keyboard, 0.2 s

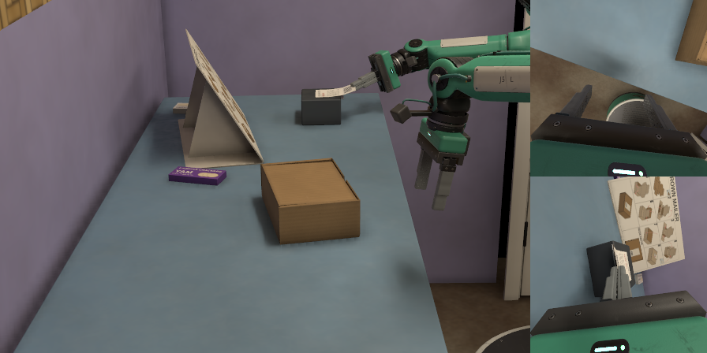R 233 632 2318, -88 30 -37, -34 -94 3, 0. L 269 576 1381, -18 98 -2, -14 0 99, 87. Base. Camera 727, -1 36 93, 100 4 0

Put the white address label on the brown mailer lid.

R> d11 r30 s1 L> d1
